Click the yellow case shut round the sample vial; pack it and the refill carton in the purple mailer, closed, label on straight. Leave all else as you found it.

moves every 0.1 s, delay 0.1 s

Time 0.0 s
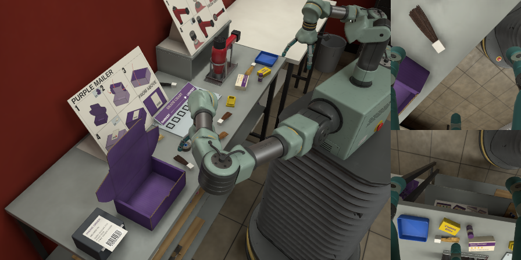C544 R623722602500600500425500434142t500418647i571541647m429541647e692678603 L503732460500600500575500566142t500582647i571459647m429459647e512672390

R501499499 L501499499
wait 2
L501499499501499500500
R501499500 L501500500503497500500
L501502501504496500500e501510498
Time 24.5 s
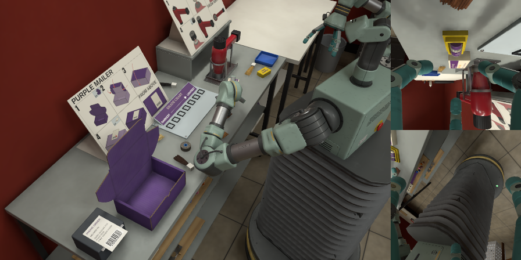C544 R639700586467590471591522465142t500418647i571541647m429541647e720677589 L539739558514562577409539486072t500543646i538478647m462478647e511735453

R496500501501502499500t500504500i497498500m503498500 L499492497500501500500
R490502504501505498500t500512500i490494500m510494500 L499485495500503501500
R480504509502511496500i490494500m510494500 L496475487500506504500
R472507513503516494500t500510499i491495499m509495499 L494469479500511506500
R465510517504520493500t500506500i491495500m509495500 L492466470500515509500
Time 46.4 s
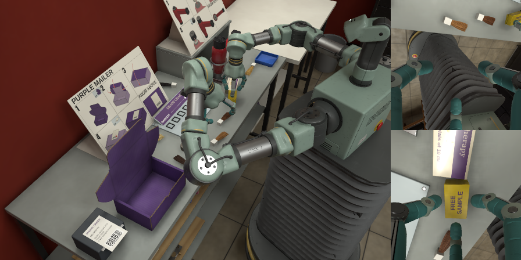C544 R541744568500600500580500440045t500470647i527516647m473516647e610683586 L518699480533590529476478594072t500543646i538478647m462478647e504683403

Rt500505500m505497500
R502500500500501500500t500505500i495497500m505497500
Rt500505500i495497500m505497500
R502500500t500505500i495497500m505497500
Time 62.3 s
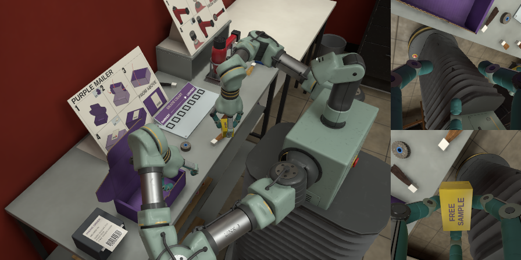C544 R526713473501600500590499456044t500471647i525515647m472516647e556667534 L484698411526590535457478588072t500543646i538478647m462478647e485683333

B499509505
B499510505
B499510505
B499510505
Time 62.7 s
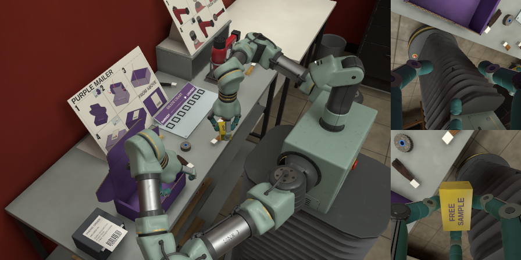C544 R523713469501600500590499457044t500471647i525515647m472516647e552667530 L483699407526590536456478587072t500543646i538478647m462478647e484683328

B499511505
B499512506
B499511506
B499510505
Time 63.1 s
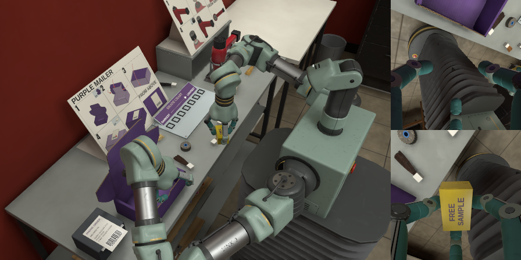C544 R520713464501600500591499459044t500471647i525515647m472516647e548667526 L481698401525590536455478586072t500543646i538478647m462478647e483683322

B499509504
B499509504
B499508504
B499506503
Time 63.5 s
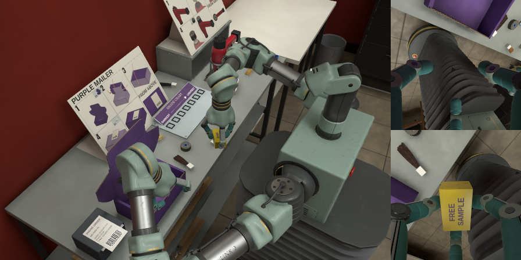C544 R518713460501600500592499460044t500471647i525515647m472516647e545667522 L479699396525590537454478586072t500543646i538478647m462478647e483683318

B500504502
hold
B500501501
B499501501
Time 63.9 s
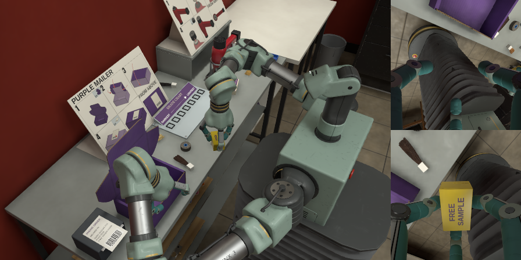C544 R517713458501600500592499460044t500471647i525515647m472516647e545667521 L478699394525590537453478586072t500543646i538478647m462478647e483683317

B499503502
B500504502
B500506503
B499507504
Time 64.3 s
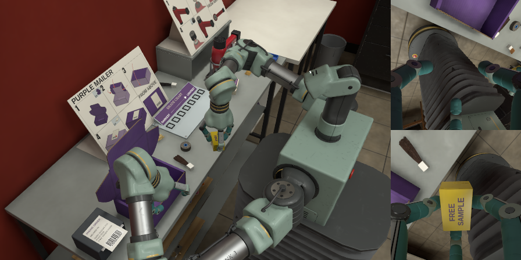C544 R516713457501600500592499461044t500471647i525515647m472516647e543667519 L478698393524590537453478585072t500543646i538478647m462478647e483683315

B499509504
B499510505
B499511505
B499511506
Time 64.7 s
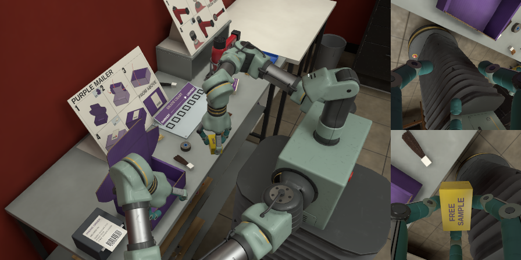C544 R514713453501600500592499462044t500471647i525515647m472516647e540667515 L477699388524590537452478585072t500543646i538478647m462478647e482683310

B499511506
B499511506
B499511505
B499510505
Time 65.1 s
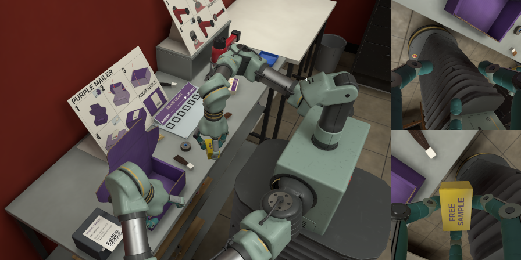C544 R511713448501600500593499463044t500471647i525515647m472516647e536667511 L475699382523590537451478584072t500543646i538478647m462478647e482683304

B499509505
B499508504
B499507503
B499506503
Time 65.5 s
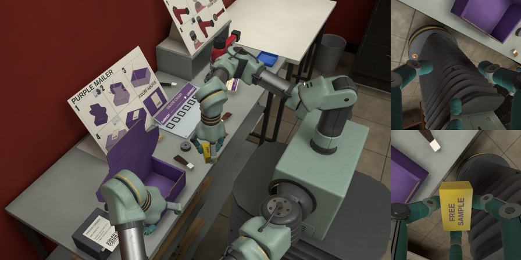C544 R509713444501600500593499464044t500471647i525515647m472516647e534667507 L474699378523590538450478583072t500543646i538478647m462478647e481683300

B500504503
hold
B500501500
B499502501
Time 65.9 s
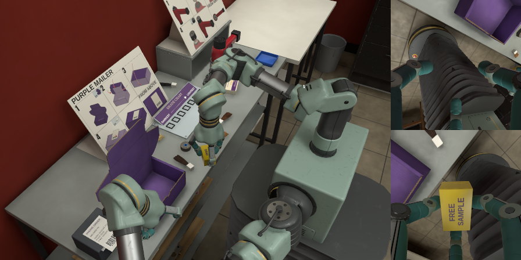C544 R508713442501600500594499465044t500471647i525515647m472516647e533667506 L473699376523590538449478583072t500543646i538478647m462478647e481683299

B499504502
B499507503
B499509504
B499510505
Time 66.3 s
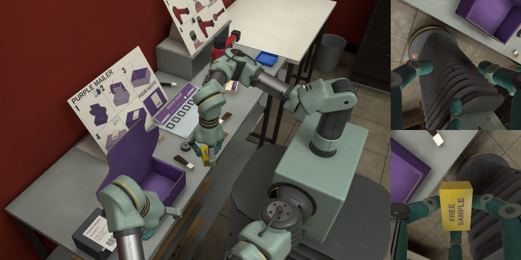C544 R508713440501600500594499465044t500471647i525515647m472516647e531667503 L473698374522590538449478583072t500543646i538478647m462478647e481683295

B499510506
B499510505
B499509504
B500507504
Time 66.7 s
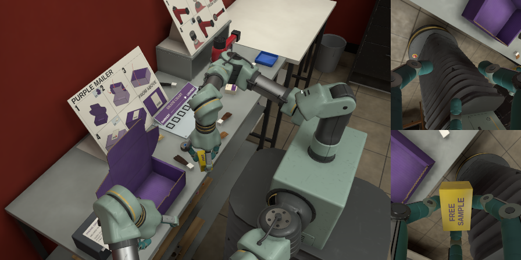C544 R505713435501600500594499467044t500471647i525515647m472516647e528667499 L471699368522590538447478582072t500543646i538478647m462478647e481683291

B500505503
B500503502
hold
hold
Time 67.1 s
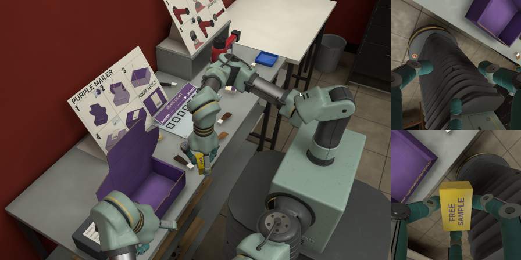C544 R504713433501600500595499468044t500471647i525515647m472516647e526667498 L470699366522590539447478582072t500543646i538478647m462478647e481683289

R501499501
R497499501500503500500
R491500501500506500500
R482501503500512500500
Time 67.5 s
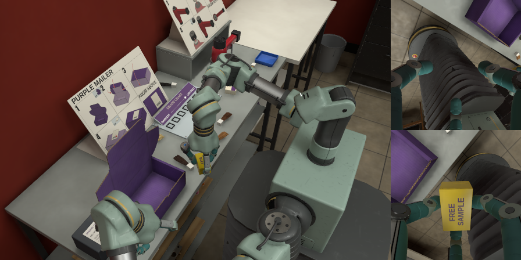C544 R503713433501600500594499467044t500471647i525515647m472516647e526667497 L471698366522590538447478582072t500543646i538478647m462478647e481683289

R473502505500516500500
R466505506499521500500
R462508507499523500500
R460512507499525500500
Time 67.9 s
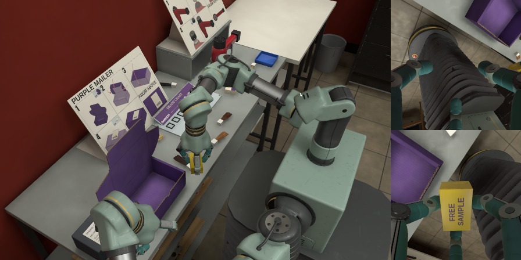C544 R495714434501600500587499451044t500471647i525515647m472516647e525668496 L470699366522590538447478582072t500543646i538478647m462478647e481683289

R459514508499525501500
R458518508500525501500
R459521508500525501500
R460524507500525500500
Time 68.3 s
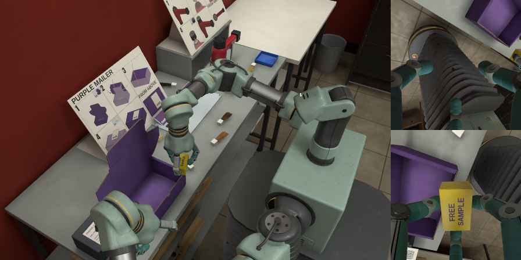C544 R482719437501600498572498430044t500471647i525515647m472516647e522672493 L470699366522590538447478582072t500543646i538478647m462478647e481683289

R463524507499523500500
R469522506499519500500
R477517505500514501500
R487510503500509501500
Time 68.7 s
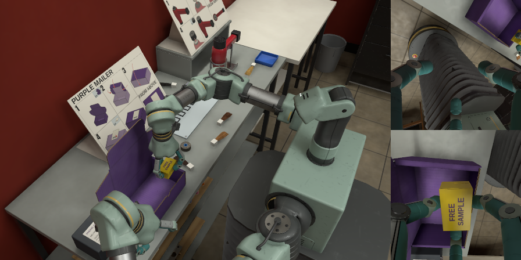C544 R471726439502600497554497416044t500471647i525515647m472516647e520677489 L470699366522590538447478582072t500543646i538478647m462478647e481683289

hold
hold
hold
hold
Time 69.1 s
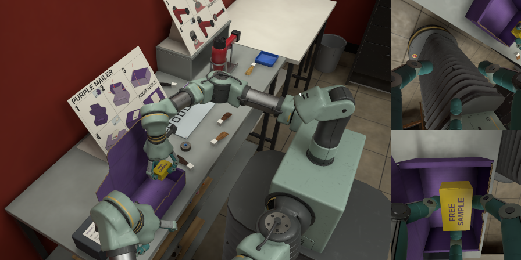C544 R468728439501600498548497413044t500471647i525515647m472516647e519678488 L471699366522590538447478582072t500543646i538478647m462478647e481683289

hold
hold
R500503501
R499509502
R497521504
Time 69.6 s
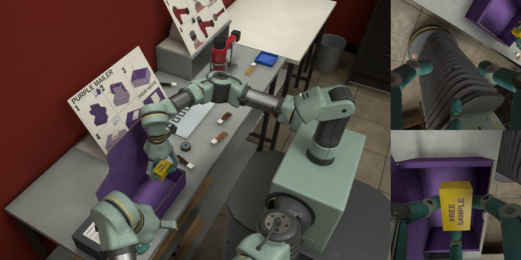C544 R468729439501600497549497413044t500471647i525515647m472516647e519679488 L470699366522590539447478582072t500543646i538478647m462478647e481683289

R495530506
R494538507
R494540506e498530496
R497539504e498531495
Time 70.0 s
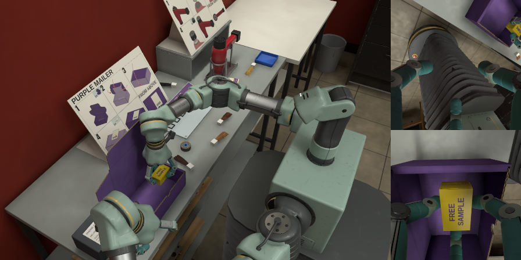C544 R466739441501600497549497413044t500471647i525515647m472516647e519686488 L470699366522590538447478582072t500543646i538478647m462478647e481683289

R499535502500500500500
R500528502
R501522501
R501515501
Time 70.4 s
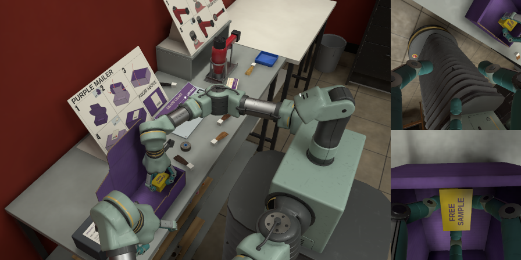C544 R465750442501600497549497413044t500471647i525515647m472516647e519693488 L470699366522590539447478582072t500543646i538478647m462478647e481683289

R502509500
hold
R502502500
hold
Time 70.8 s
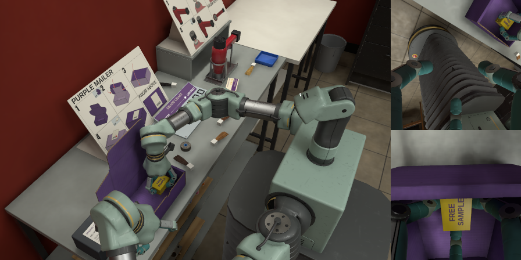C544 R465752442501600498548497413044t500471647i525515647m472516647e520695488 L470699366522590538447478582072t500543646i538478647m462478647e481683289

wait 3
Rt500501500i500499500m501500500
Rt500499500i500500501m501500500
Rt500499500i501501500m499501500
Rt500497500i502501500m498501500
Rt500496500i503501499m496502500
R501498501500500500500t500494500i506503500m495503500
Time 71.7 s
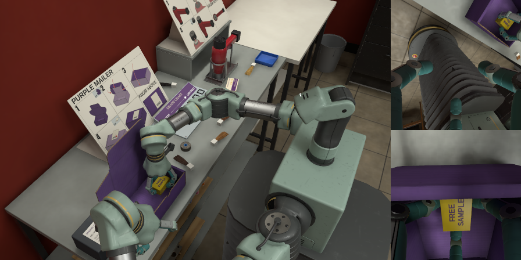C544 R465753442501600498548497413049t500469647i527516647m470517647e520695488 L470699366522590538447478582072t500543646i538478647m462478647e481683289

Rt500496500i504502500m498501500
Ri503501500
Rm501499500
hold
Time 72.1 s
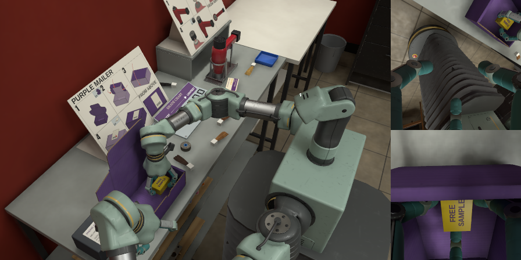C544 R465752442501600498549497413057t500464647i532518647m468518647e520695488 L470699366522590538447478582072t500543646i538478647m462478647e481683289

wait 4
R502497500
R502494500
R502487500
R502476500
R503464499
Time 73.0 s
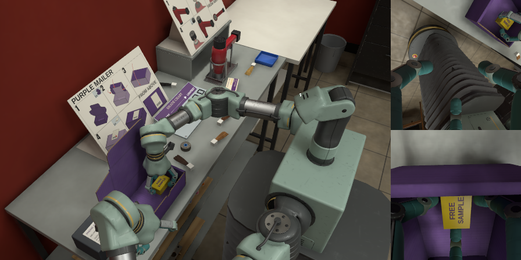C544 R465750442501600498549497413057t500464647i532518647m468518647e519693488 L470699366522590538447478582072t500543646i538478647m462478647e481683289

R506451497
R508447496
R510450496
R509462496
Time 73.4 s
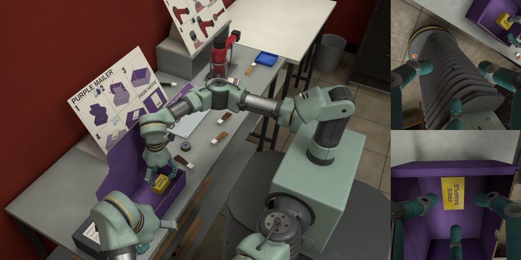C544 R467735441501600498549497413057t500464647i532518647m468518647e519683488 L470699366522590539447478582072t500543646i538478647m462478647e481683289

R506477498
hold
R502495500
hold
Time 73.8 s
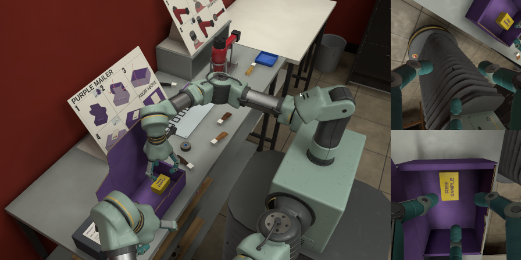C544 R468730440501600498549497413057t500464647i532518647m468518647e519679488 L470699366522590538447478582072t500543646i538478647m462478647e481683289

hold
hold
R507498506501501500500t500492500i507504500m494504500
R514497514502502500500t500487500i511507500m489506500
R527494527503505500500m490506500
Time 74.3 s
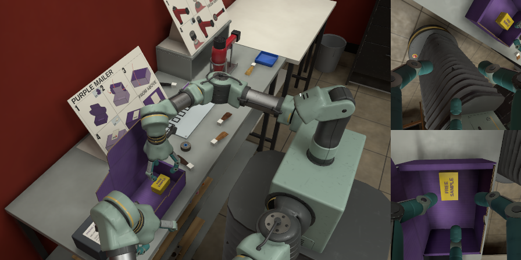C544 R469730441501600498548498412069t500457647i537521647m464521647e520679490 L470699366522590539447478582072t500543646i538478647m462478647e481683289

R538492538504507501500
R548490547504508501500e532499549
R553489552505509501500t500499500
R556488555505509500500
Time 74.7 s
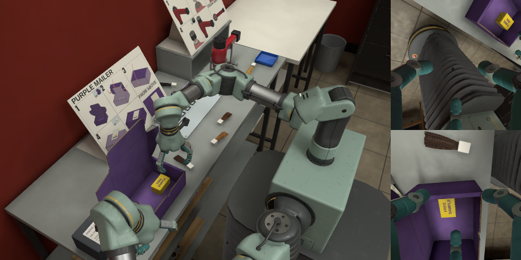C544 R482727453500600502541502409082t500451647i542525647m458524647e529678503 L471698366522590539447478582072t500543646i538478647m462478647e481683289

R556489556506510500500
R554490558506510500500
R551492560506510500500
R548495563506510500500
